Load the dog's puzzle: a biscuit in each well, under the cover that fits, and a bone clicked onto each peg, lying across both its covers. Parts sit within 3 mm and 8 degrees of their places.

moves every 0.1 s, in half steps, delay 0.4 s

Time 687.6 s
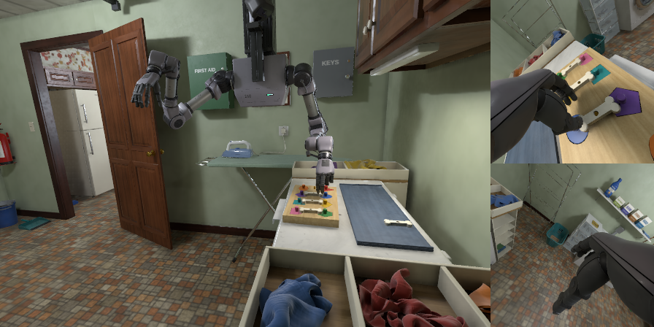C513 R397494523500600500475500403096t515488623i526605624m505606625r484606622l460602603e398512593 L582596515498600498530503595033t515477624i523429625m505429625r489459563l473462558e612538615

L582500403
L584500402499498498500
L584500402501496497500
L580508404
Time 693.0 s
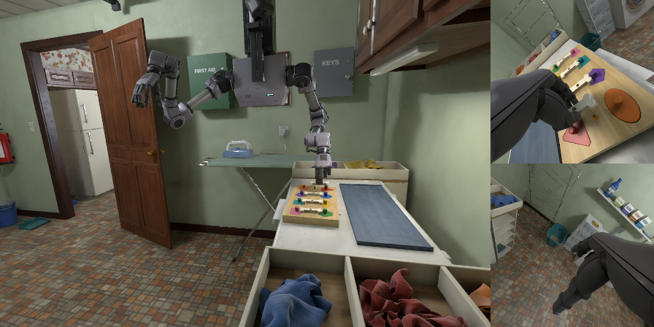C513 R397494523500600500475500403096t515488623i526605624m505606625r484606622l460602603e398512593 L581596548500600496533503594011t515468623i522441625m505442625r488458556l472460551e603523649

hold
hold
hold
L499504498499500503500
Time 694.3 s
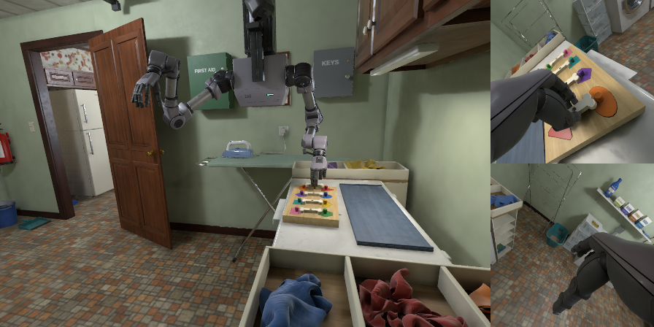C513 R397494523500600500475500403096t515488623i526605624m505606625r484606622l460602603e398512593 L578601551496600497533504594011t515468623i522441625m505442625r488458556l472460551e602524649

hold
L501508504
L502514506
L503520508
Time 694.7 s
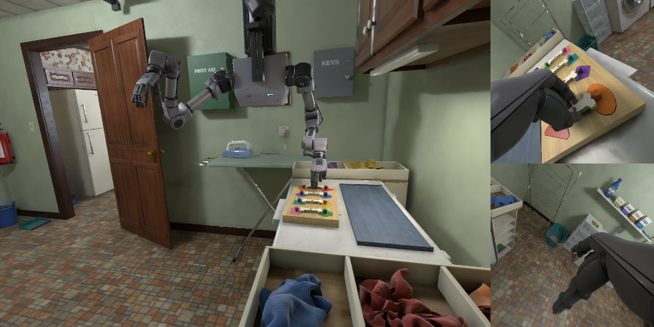C513 R397494523500600500475500403096t515488623i526605624m505606625r484606622l460602603e398512593 L579603551496600497534504594011t515468623i522441625m505442625r488458556l472460551e602524648

L502526511
L503528512
hold
L503526512
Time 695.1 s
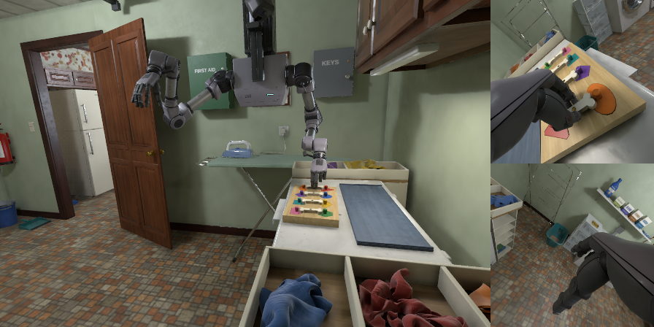C513 R397494523500600500475500403096t515488623i526605624m505606625r484606622l460602603e398512593 L579603551496600496534505594011t515467623i522441625m505442625r488458556l472460551e601524649

L503524512
L503512508
L499502503
L500496500
L500494500
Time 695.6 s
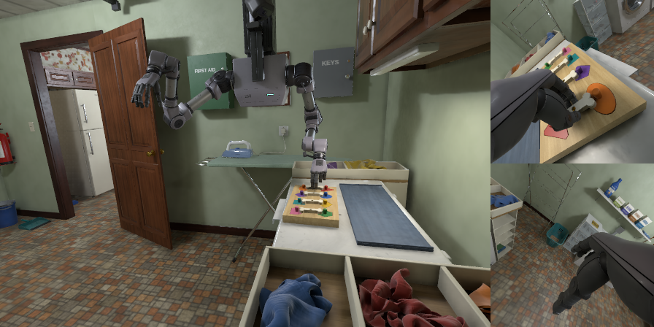C513 R397494523500600500475500403096t515488623i526605624m505606625r484606622l460602603e398512593 L579604551496600496534505594011t515467623i522440625m505441625r488458556l472460551e601524649

L500494500
hold
hold
L500498500t502480493i499511496m500511495
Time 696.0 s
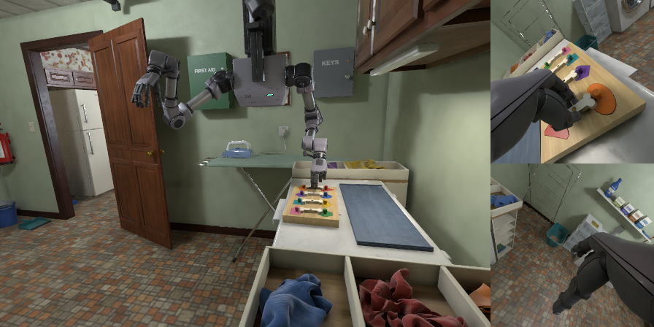C513 R397494523500600500475500403096t515488623i526605624m505606625r484606622l460602603e398512593 L579603551497600497534504594011t515467623i522440626m505441625r488458556l472460551e601524648

L500500500t500501500i500501500m500501500
Li500499500m500499500
Li500499500
Lt500499500i500499500m500499500
Lt500500499i500499500m500499500
L500498500t500504499i500495499m500495499
L500494500t500508500i501491499m500490499r500501504l500501504
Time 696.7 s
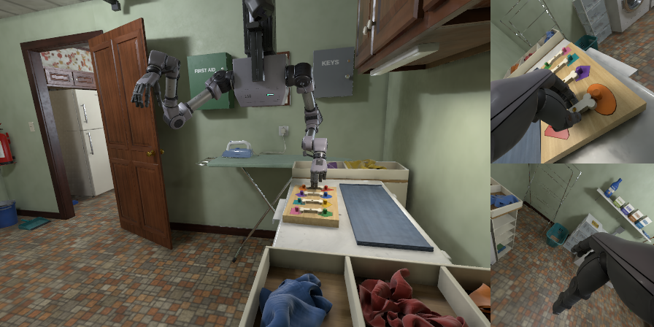C513 R397494523500600500475500403096t515488623i526605624m505606625r484606622l460602603e398512593 L579603551496600497533504594015t515470624i522439626m505440626r488458556l472460551e601524648

L500478500t500511501i501490500m500489500r500502506l501502505
L502456499t500511501i501489500m500489500r500502507l500502506
L504426488t500511501i501490500m500490500r500501505l500501505
L507402471500496500500t500510500i501489500m500489500r500500504
L511398445500492500500t500508500i501492500m500491500
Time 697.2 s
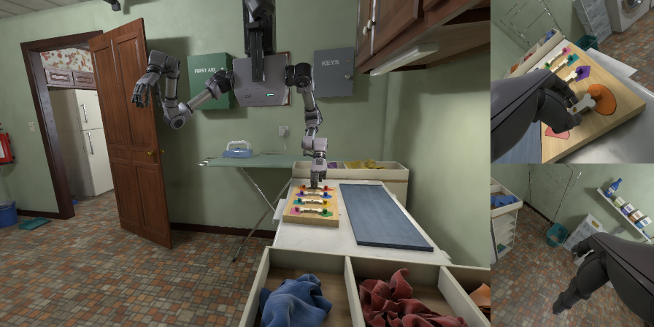C513 R397494523500600500475500403096t515488623i526605624m505606625r484606622l460602603e398512593 L578602551496600497533504594027t515475623i522432625m505432625r488459558l473461553e602523649

L516408422500490500500m500495500
L522422402500490500500t500502500
L524436391500488500500
L524448384502486499500
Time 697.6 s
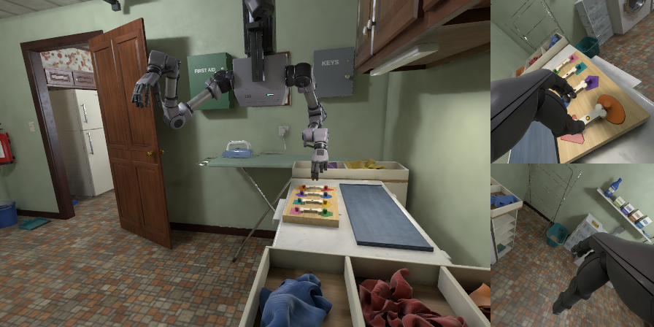C513 R397494523500600500475500403096t515488623i526605624m505606625r484606622l460602603e398512593 L580584547497600497531504595054t515488624i524419625m505419625r489460565l473462559e615519645

L524458384502488499500
L524466384500490500500
L522472388500492500500
L509480415499502498500
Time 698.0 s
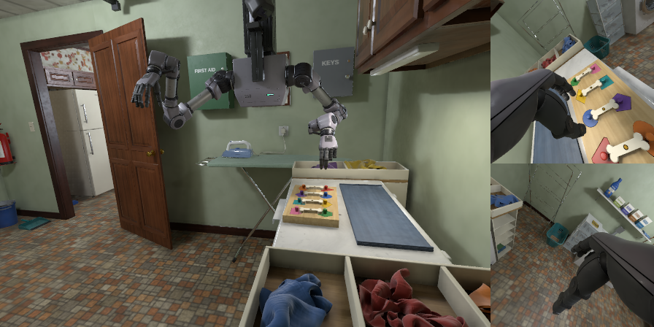C513 R397494523500600500475500403096t515488623i526605624m505606625r484606622l460602603e398512593 L584568525497600497523503597060t515491624i524416625m505416625r489460566l473462559e638517614

L497488452499512498500
L483496507501522497500
L468500550501534497500
L460502574501540497500
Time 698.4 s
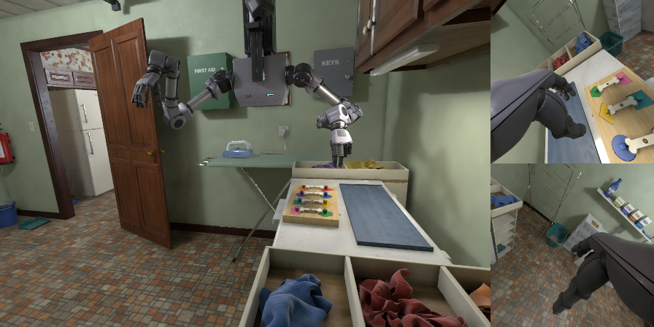C513 R397494523500600500475500403096t515488623i526605624m505606625r484606622l460602603e398512593 L589561500497600498517502599060t515491624i524416625m505416625r489460566l473462559e637521593

L457500574501544497500
L465500542502538499500
L479500504501526502500
L488500493501514502500
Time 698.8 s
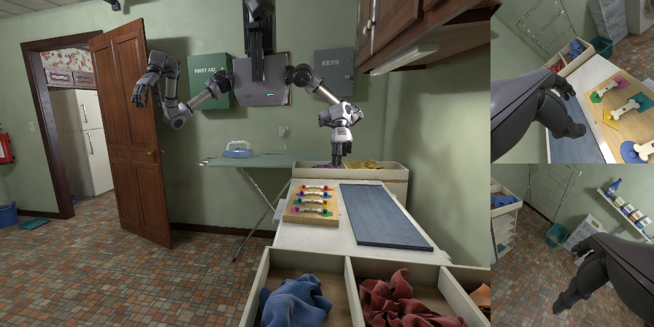C513 R397494523500600500475500403096t515488623i526605624m505606625r484606622l460602603e398512593 L584560504499600499536501593060t515491624i524416625m505416625r489460566l473462559e642516595

hold
L500500500
hold
hold
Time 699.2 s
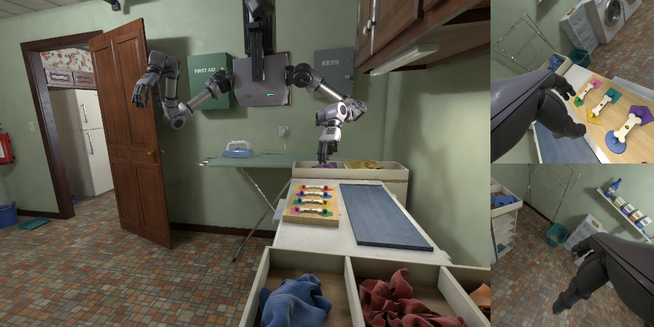C513 R397494523500600500475500403096t515488623i526605624m505606625r484606622l460602603e398512593 L578560510500600499558501582060t515491624i524416625m505416625r489460566l473462559e643514594

hold
hold
hold
hold
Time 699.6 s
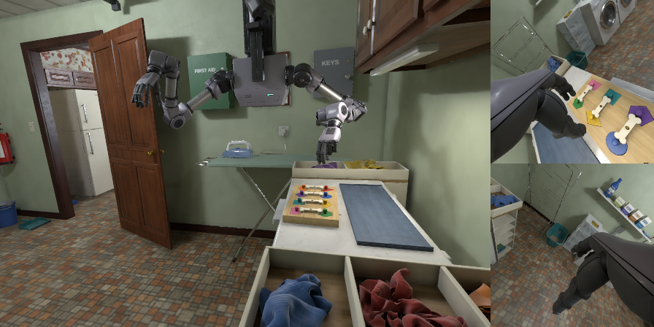C513 R397494523500600500475500403096t515488623i526605624m505606625r484606622l460602603e398512593 L578560510500600500558500581060t515491624i524416625m505416625r489460566l473462559e643514594

hold
hold
hold
hold
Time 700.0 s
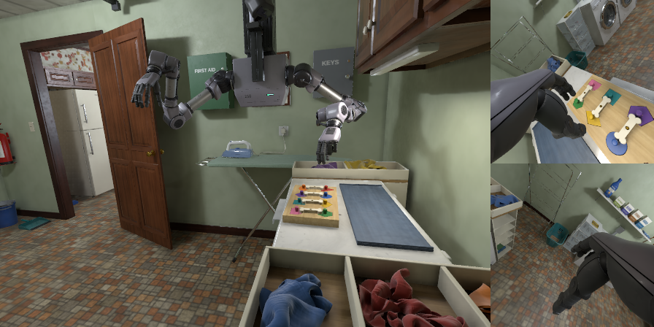C513 R397494523500600500475500403096t515488623i526605624m505606625r484606622l460602603e398512593 L578560510499600500558500581060t515491624i524416625m505416625r489460566l473462559e643514594

hold
hold
hold
hold
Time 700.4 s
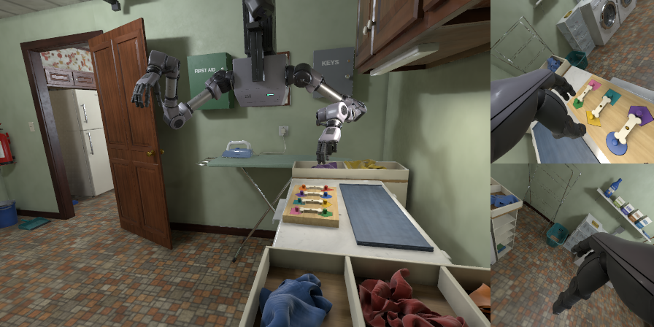C513 R397494523500600500475500403096t515488623i526605624m505606625r484606622l460602603e398512593 L578560510499600500558500581060t515491624i524416625m505416625r489460566l473462559e643514594

done
